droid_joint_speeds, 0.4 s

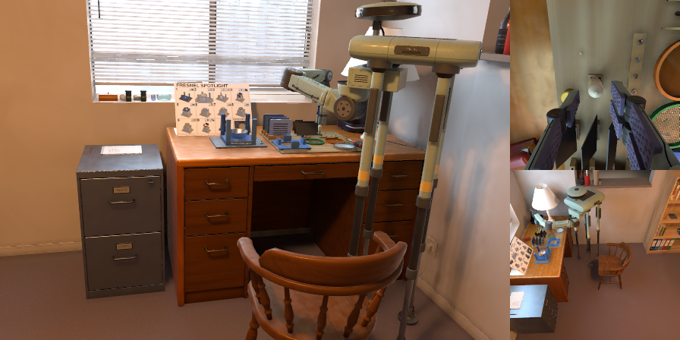R joints 15 103 93 88 76 88 36, 509 -486 93, 0 0 -100, -66 75 0, 40. Torso joints 605. Base. Camera -252 1900 576, 41 -86 -31, -89 -45 5

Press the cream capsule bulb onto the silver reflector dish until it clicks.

[0.00, -0.09, 0.09, 0.04, 0.09, -0.10, -0.02, 0.67, 0.000, 0.000, 0.000, 0.000]
